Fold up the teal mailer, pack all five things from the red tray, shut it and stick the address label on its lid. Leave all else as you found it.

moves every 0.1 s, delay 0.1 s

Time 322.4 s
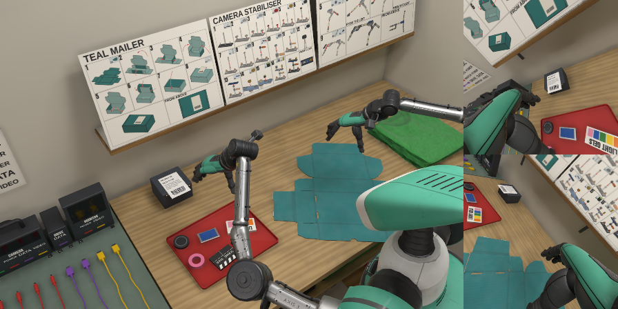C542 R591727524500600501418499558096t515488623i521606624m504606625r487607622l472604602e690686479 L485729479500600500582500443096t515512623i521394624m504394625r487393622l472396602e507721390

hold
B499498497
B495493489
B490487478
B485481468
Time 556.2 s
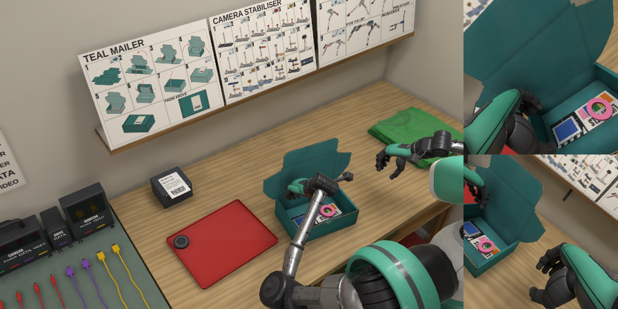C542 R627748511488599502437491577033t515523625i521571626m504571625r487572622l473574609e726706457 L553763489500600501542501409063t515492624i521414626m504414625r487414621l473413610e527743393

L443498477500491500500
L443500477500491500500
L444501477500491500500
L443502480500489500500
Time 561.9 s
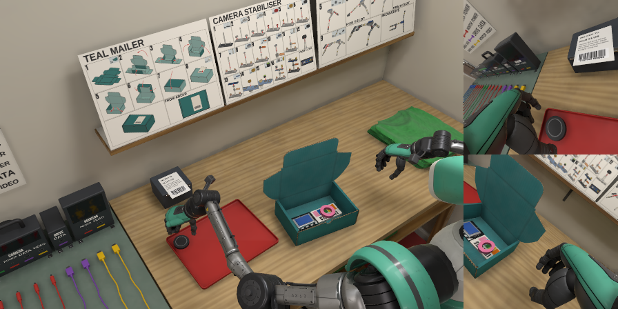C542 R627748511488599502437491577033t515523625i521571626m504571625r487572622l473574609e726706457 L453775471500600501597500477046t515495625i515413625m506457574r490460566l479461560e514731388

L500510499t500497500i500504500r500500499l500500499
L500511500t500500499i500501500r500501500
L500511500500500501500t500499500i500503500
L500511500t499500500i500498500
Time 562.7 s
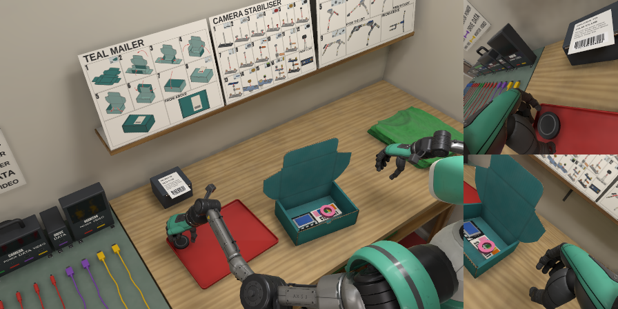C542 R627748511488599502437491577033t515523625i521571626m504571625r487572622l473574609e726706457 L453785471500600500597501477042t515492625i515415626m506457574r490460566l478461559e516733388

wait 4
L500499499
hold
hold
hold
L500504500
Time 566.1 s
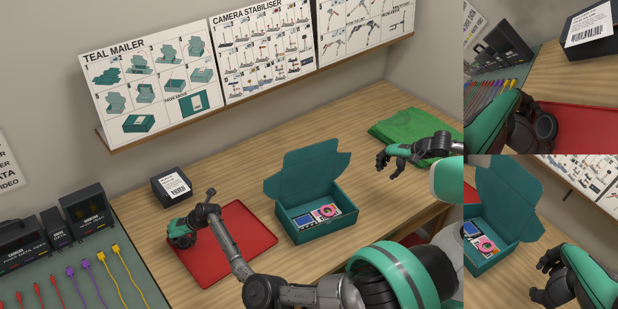C542 R627748511488599502437491577033t515523625i521571626m504571625r487572622l473574609e726706457 L453789471500600501597500477032t515488625i515426625m506457568r490460561l479460554e517734389

L499494500e496496498
L500484500m500500497r500499497l500500498
L505467500500502500500
L514455500500504500500
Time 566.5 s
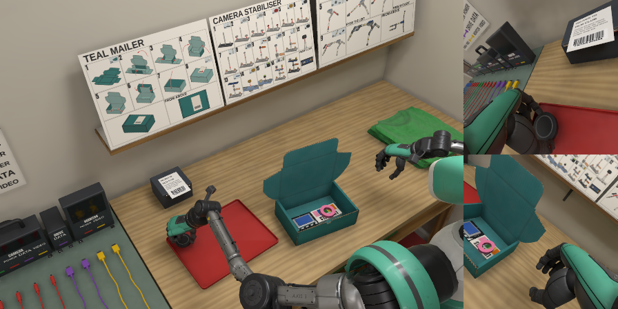C542 R626748511488599502437491577033t515523625i521571626m504571625r487572622l473574609e726706457 L453784471500600501597500477032t515488625i515426625m506457565r490459558l479460552e516733388

L530460499500510500500m500499498r500499499l500499499
L545474499500515500500
L553484500499518499500
L556487501499518499500m500499500r499499499l500499500
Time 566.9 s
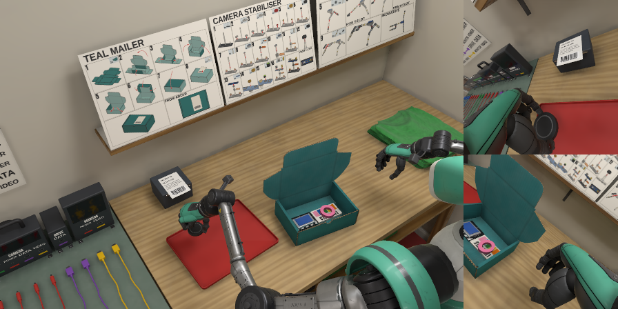C542 R627748511488599502437491577033t515523625i521571626m504571625r487572622l473574609e726706457 L468770471499600501592502461032t515488625i515426625m506456563r490458557l479459551e513733380

L557489501499519499500e498502482
L557489500500519499500
L557489500500519499500
L557489501499518499500
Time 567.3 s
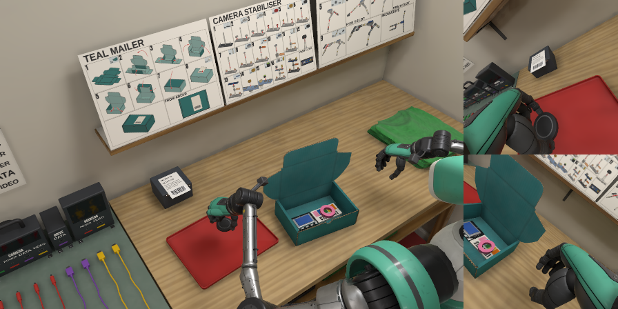C542 R627748511488599502437491577033t515523625i521571626m504571625r487572622l473574609e726706457 L492765471499600501578501438033t515488625i515426625m506455563r490457556l478458551e513735372

L557491505499517500500
L557493510500516499500
L555495515500513499500
L554497518500511499500
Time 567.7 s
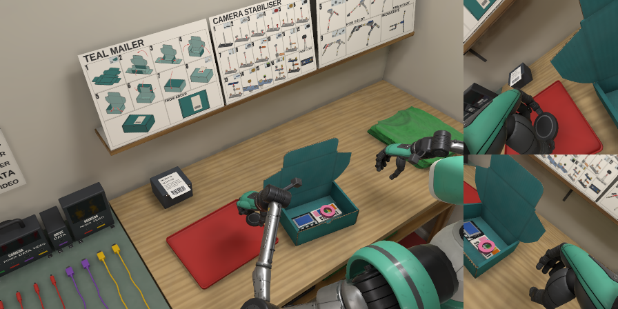C542 R627748511488599502437491577033t515523625i521571626m504571625r487572622l473574609e726706457 L516761474499600501561501421033t515488625i515426625m506455563r490457556l478458551e514737373

L553498521500510500500e514506529
L552499522500509500500e515505531
L552499523500508499500
L552503522500508499500
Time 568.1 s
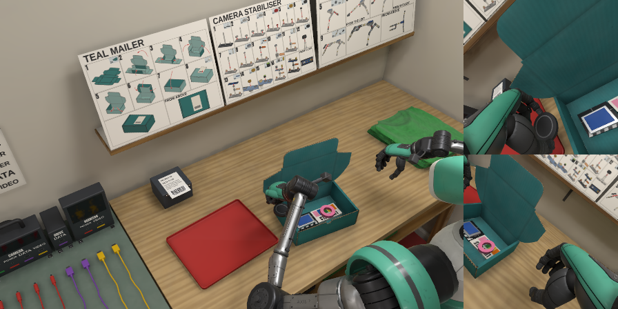C542 R627748511488599502437491577033t515523625i521571626m504571625r487572622l473574609e726706457 L539761483499600501549501413033t515488625i515426625m506455563r490457556l478458551e520740384

L546514520500508500500
L537527517500506500500
L521541511500504500500
L507548505
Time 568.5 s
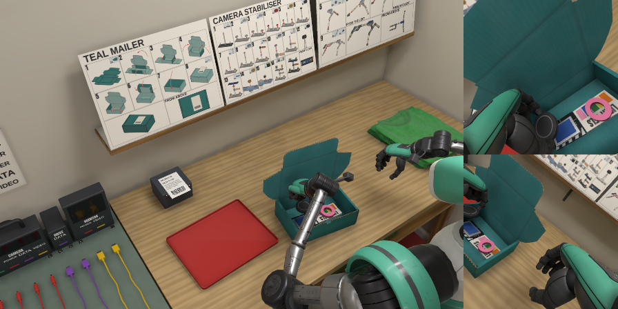C542 R627748511488599502437491577033t515523625i521571626m504571625r487572622l473574609e726706457 L557769491499600500540500408033t515488625i515426625m506455563r490457556l478458551e530744395

L500534501
hold
hold
hold
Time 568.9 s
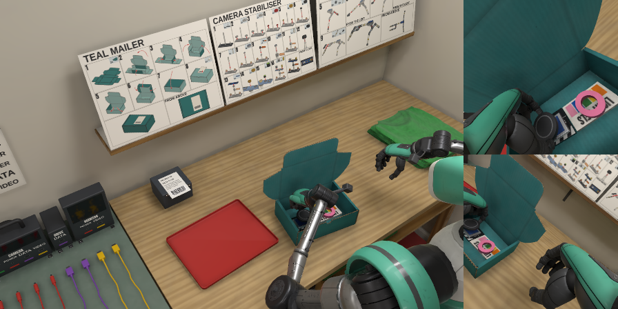C542 R626748511488599502437491577033t515523625i521571626m504571625r487572622l473574609e726706457 L558780492499600500539500408033t515488625i515426625m506455563r490457556l478458551e532747393

L499505499
L499509499
L499511499501500499500
L500509500
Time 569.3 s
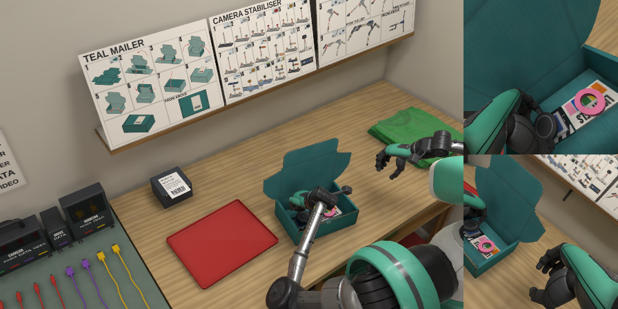C542 R627748511488599502437491577033t515523625i521571626m504571625r487572622l473574609e726706457 L557782492500600500540500408033t515488625i515426625m506455563r490457556l478458551e532748392

L500505500
hold
L500502499
hold
Rt500501500i500498500m500498500r500498500l500498500 Lt500490499i501509499
Rt500505499i500497499m500499500 Lt500497500i500503500
Rt500501500i500498500m500498500 L500501500t500501500i500499500
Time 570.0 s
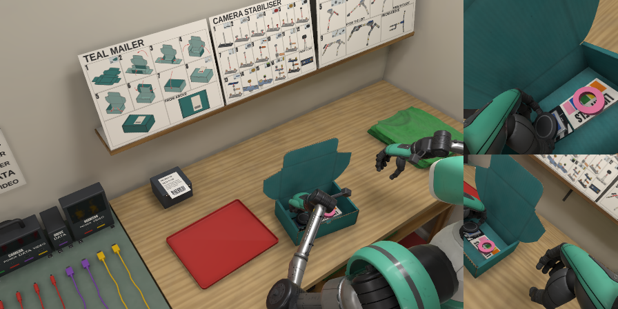C542 R627748511488599502437491577033t515523625i521571626m504571625r487572622l473574609e726706457 L557784492501600501540501408033t515488625i515425625m506455563r490457556l478458551e533748391

Lt500502500i500499500
Lt500502500i500498500
Lt500502500i500498500
Lt500505500i500493500m500501502r500501501l500501501
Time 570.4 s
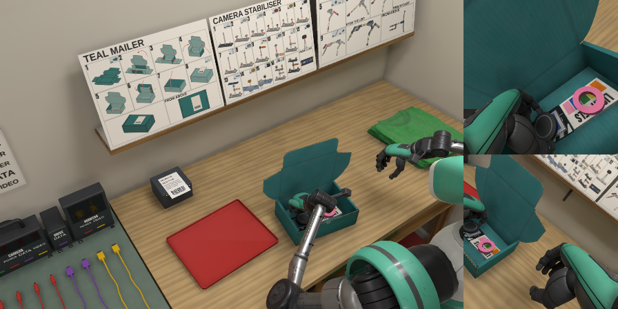C542 R627748511488599502437491577029t515525625i521569626m504569625r487570622l473572609e726706457 L557785492500600501540501408036t515490625i515423626m506455563r490457556l478458551e533748391

Lt500508500i500489500m500501505r501503503
Lt500505500m500502507r500502506l501502505
Lt500501500m500501507r500501504l501501504
Lm500500506r500500503l501502504
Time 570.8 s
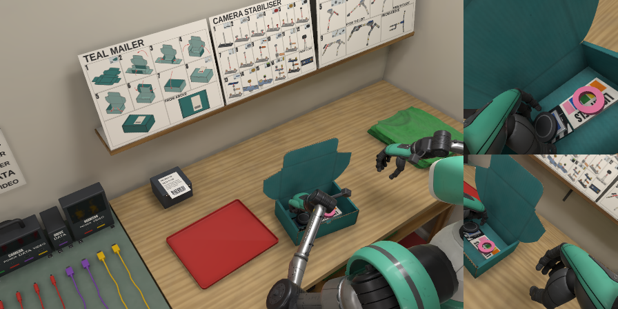C542 R627748511488599502437491577030t515524625i521569626m504569625r487570622l473572609e726706457 L557785492500600501540501408047t515496625i515413626m506456567r490460559l478460553e533748391

Lr500500502l500500504
Lm500500503r500500502l500500504
Lr500500502
R499499500500501500500 L500496499m500500501r500500502
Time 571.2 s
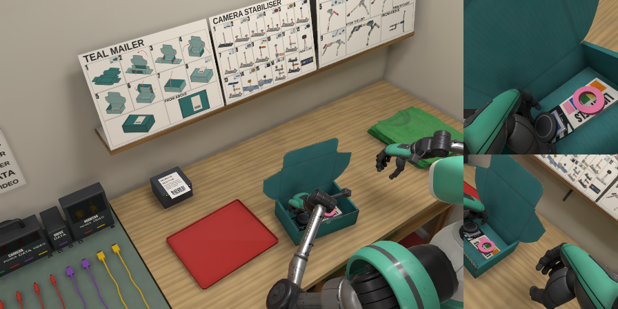C542 R627748511488599502437491577030t515524625i521569626m504569625r487570622l473572609e726706457 L557785492500600501540501408046t515495625i515412626m506456573r490460563l478461558e533748391

R494496499500503500500 L500479498r500500502e495493505
R489492498499504500500 L500460497r500500502e492489508
R486490497499504500500 L498451494e491489508
R486490497500505500500 L494451490501500500500e490490504
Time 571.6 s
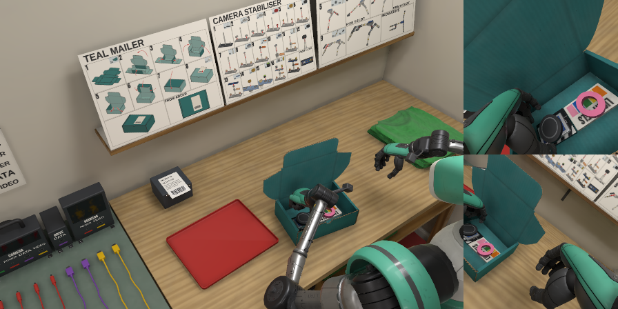C542 R624746511488599501440491580030t515524625i521569626m504569625r487570622l473572609e724707459 L557776491500600501540501408046t515495625i515412626m506457574r490460565l478461560e531746392

R486490497500505501500 L489453485503500500500e486491496
R486489498500505501500e488501510 L484455481505500499500e483490489
R486490497499505500500 L481458478505500499500
R487490497499504500500 L481462478505500499500
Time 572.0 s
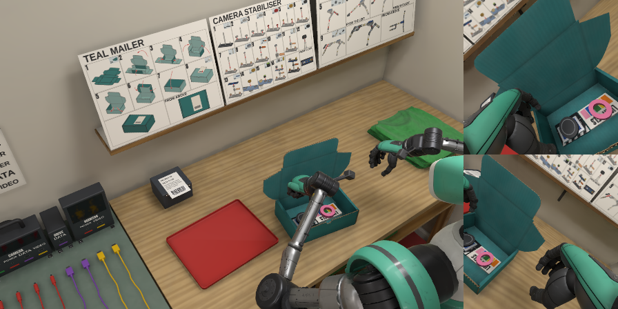C542 R618742510487599502446491584030t515524625i521569626m504569625r487570622l473572609e719709463 L553756485501600506540505408046t515495625i515412626m506456574r490460566l478461560e525742391

R492495499500503500500 L488477486
L496492495
R501500500
hold
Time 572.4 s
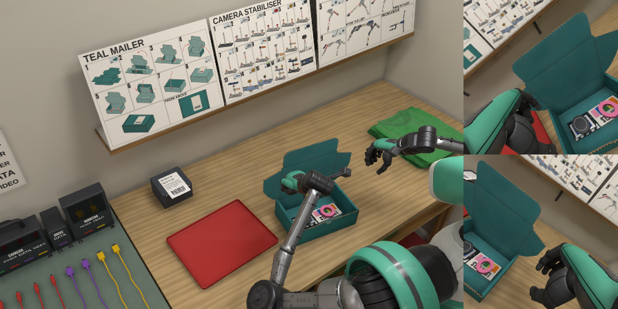C542 R614740509487599502450492586030t515524625i521569626m504569625r487570622l473572609e715709466 L548745480502599511540509409046t515495625i515412626m506456574r490460566l478461560e520740386

hold
Lt500502500i501497500m500500504r500500501
Lt500507500i502491500m499497520r500501514l501502505
Lt500513499i504489500m498476542r498489539l501500525
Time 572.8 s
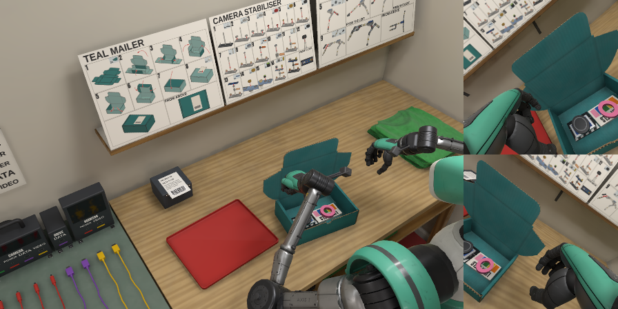C542 R615740509487599502450492586030t515524625i521569626m504569625r487570622l473572609e715709465 L548745480501599510540509409046t515495625i515411626m506457575r490460566l478461560e520740386

Lt500515498i505489499m498445545r495457553l497477546
Li504492499m499447530r496433540l492442540
Li502494499m500461510r499449518l492437518
Li501496499m500482500r502471501l496459499
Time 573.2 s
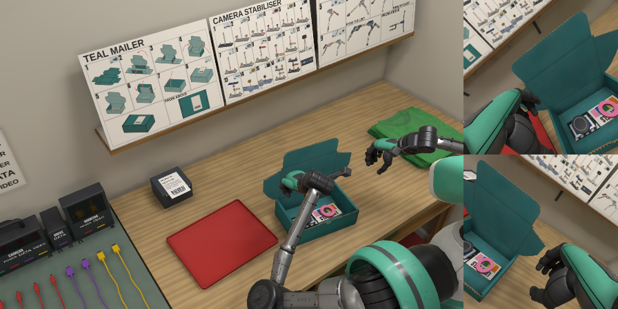C542 R615740509487599502450492586030t515524625i521569626m504569625r487570622l473572609e715709465 L548745480501599510540509409090t515510623i520398625m504412625r486424621l476441606e520740386

Lr502490498l500484494
Ll500494497
hold
Lr500499500
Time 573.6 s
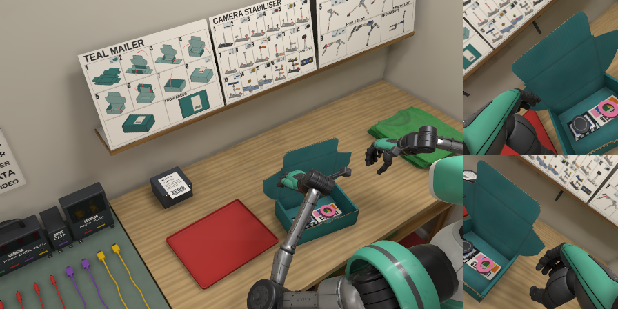C542 R615740509487599502450492586030t515524625i521569626m504569625r487570622l473572609e715709465 L548745480501599510540509409096t515512623i521395624m504394625r488394621l472398604e520740386

hold
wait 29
R490488502500502500500t500501500i500498500m500499500r500499500l500499500 L492485499501500499500t500496501i500501500m500501500r500502500l500501500
R481477503500505501500t500503499r500497500l500496500 L483471498501500497500t500488501i500507501m500507500r500507500l501505503
R477472504500506501500t501509498i500495499m500498499 L478466497501501497500t500483501i500512501m500512500r500512500l501508504
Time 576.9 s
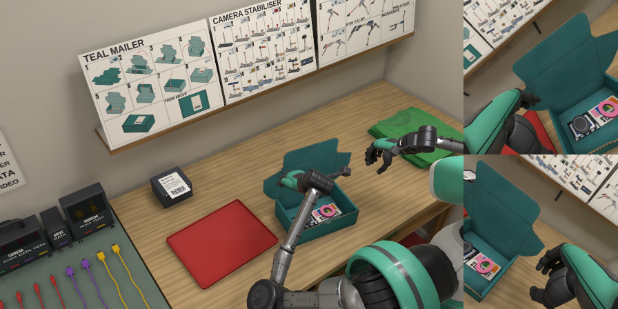C542 R613738509487599502451492587029t515524625i521568626m504569625r487570622l473572609e713710467 L547743480502599511540509409096t515511623i521395625m504394625r488394621l472396603e520739386

R477474505500506501500t500502500i500498500m500499500 L478468498501501497500t500486500m500512500r500512500
R476480511500505501500t500505499i500496499m500499500 L480472507501500497500t500487500i500505498m500512500r500512500l500506503
R476487518501504501500t499497501i500501500m500499501 L482479517501500498500t500487500i500506499m500512500r500512500l500507503
R477496523 L486490528t500486500i500510499m500512500r500512500l500508503
